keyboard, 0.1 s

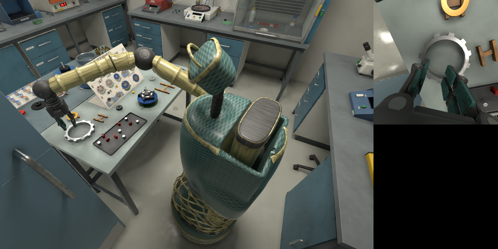R -642 733 666, 1 100 0, 87 0 49, 38. Base. Camera 837, 1 74 68, 100 -2 0

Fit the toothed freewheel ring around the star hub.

> a3 f5 s3 q1
